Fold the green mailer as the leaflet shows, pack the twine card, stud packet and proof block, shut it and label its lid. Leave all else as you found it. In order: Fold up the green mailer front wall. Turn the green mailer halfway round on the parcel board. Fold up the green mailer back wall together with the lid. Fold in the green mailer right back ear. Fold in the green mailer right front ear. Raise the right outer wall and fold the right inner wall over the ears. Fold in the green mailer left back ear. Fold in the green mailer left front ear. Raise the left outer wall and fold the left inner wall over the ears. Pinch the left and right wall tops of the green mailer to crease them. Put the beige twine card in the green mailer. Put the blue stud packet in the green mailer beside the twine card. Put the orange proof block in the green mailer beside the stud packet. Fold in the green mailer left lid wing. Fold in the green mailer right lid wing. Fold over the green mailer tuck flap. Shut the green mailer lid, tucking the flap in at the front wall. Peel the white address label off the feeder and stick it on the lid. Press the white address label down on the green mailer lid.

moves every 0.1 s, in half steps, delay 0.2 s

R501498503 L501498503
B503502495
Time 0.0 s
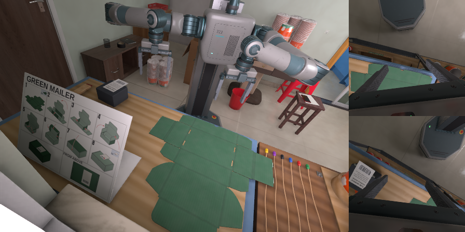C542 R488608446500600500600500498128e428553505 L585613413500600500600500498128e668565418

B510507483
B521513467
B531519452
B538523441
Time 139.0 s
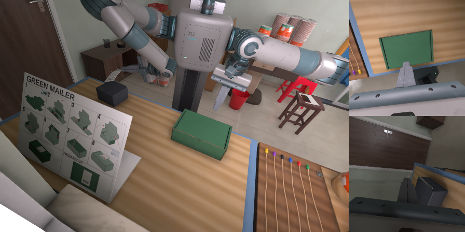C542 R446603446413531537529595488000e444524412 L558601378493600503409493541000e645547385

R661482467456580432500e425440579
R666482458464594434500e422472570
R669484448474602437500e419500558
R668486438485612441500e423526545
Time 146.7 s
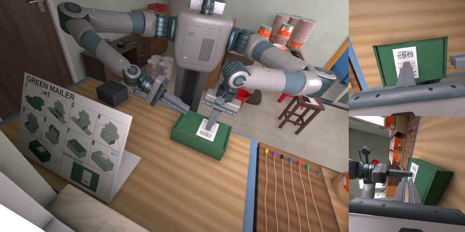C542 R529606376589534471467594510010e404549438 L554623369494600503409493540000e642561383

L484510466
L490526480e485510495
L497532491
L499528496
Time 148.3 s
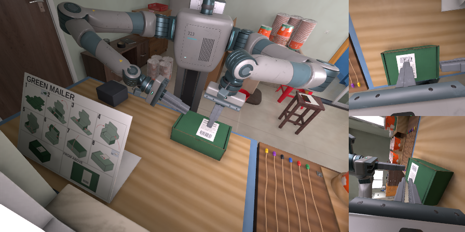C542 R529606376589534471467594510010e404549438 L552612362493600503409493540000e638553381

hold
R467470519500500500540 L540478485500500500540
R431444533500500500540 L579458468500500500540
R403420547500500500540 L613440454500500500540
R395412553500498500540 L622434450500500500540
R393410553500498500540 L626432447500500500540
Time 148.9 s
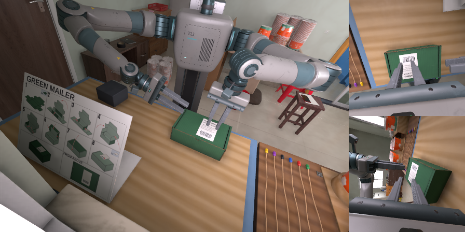C542 R525603378589534471468594510046e401546443 L556609360494600503409493540040e642552383

R397416549502498501515e458450621 L626434445500500500519
R426440535 L626434447
R458466520 L618436451
L587454464
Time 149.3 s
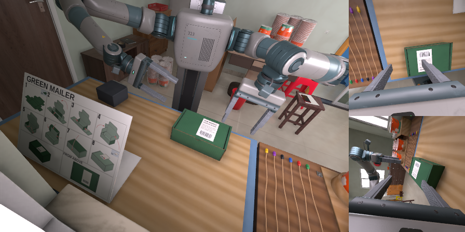C542 R508589386590534471468594510099e393533463 L576599351493600503409493540100e654548388

L550476480
hold
hold
R501498504
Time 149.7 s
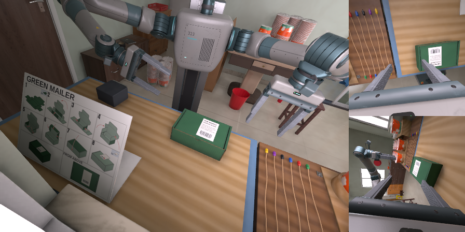C542 R503585389590534472467594511099e391532469 L591591344493600503409492540100e661546392

hold
hold
hold
R501498503
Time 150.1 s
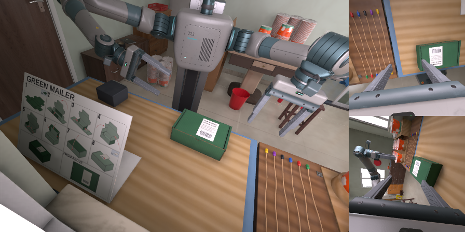C542 R502585389590534472467594511099e391532469 L592590344493600503409493540100e661545392

hold
hold
hold
hold
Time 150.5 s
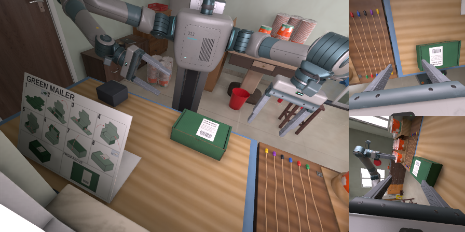C542 R502585389590534472467594511099e391532469 L592590344493600503409493540100e661545392

hold
hold
hold
hold
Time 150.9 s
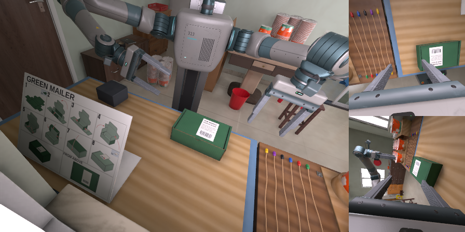C542 R502585389590534472467594511099e391532469 L592590344493600503409493540100e661545392

done
